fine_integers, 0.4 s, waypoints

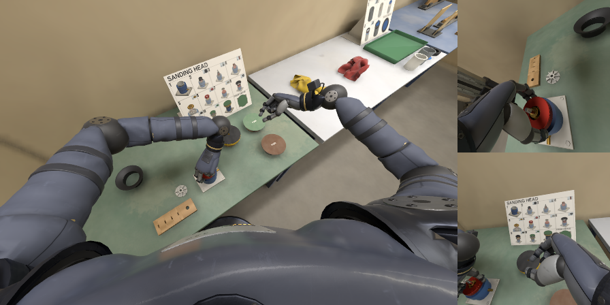R 501 -203 242, -19 71 -68, 97 26 0, 5, tips 16 33 125, 16 62 125, 7 44 75, -10 40 66, -21 39 60. L 373 48 86, 0 0 -100, 78 -63 0, 63, tips 16 -4 124, 24 -82 125, 7 -82 125, -10 -42 56, -22 -42 51. Base. Camera 116 -10 689, 48 -7 -87, -14 -99 0
50132,-20270,24207,-14726,-19106,-6376,509,1559,3252,12474,1561,6150,12540,659,4372,7452,-965,4010,6577,-2126,3937,5973,37268,4812,8587,28311,13553,-22,6302,1598,-435,12425,2359,-8227,12541,656,-8247,12524,-1009,-4246,5602,-2181,-4155,5081,0,0,0

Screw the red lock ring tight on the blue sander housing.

50070,-20226,24258,-14727,-19111,-6381,524,1561,3234,12477,1569,6162,12593,656,4372,7462,-1001,4089,6524,-2106,3940,5981,37255,4865,8682,30416,8020,-11,7109,1606,24,12417,2380,-8706,12548,653,-8709,12548,-1058,-4197,5661,-2141,-4156,5077,6,2,4
